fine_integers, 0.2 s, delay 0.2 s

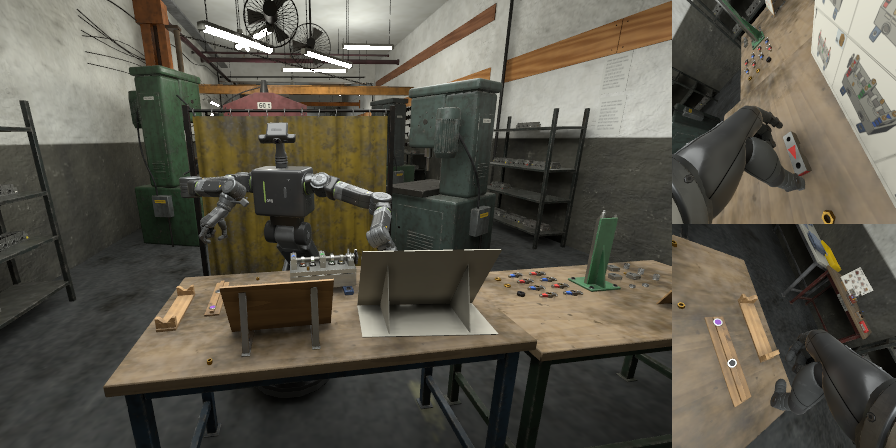R 532 -46 202, -5 -10 -99, 90 -43 0, 18, tips 17 24 107, 17 70 108, 6 43 74, -10 40 66, -22 39 60. L 355 670 42, -5 -3 -100, 50 -87 0, 61, tips 15 5 124, 15 -98 125, 7 -44 74, -10 -40 66, -22 -39 59. Base. Camera 1533 757 590, -92 -28 -26, -29 96 -1
53194,-4564,20248,26078,16459,-1440,1767,1667,2401,10677,1697,6998,10767,648,4339,7398,-971,4042,6604,-2171,3915,5986,35497,66960,4241,30207,8041,-811,6070,1529,464,12437,1494,-9816,12532,653,-4396,7389,-1011,-4038,6610,-2166,-3906,5941,0,0,0

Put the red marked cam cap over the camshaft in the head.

53193,-4551,20242,26082,16463,-1420,1773,1664,2411,10676,1694,7004,10762,650,4377,7337,-972,3990,6527,-2138,3838,5924,35492,66918,2120,30234,7926,-824,6021,1534,457,12440,1499,-9811,12535,654,-4396,7399,-1013,-4013,6547,-2143,-3903,5950,-3,-1,-2
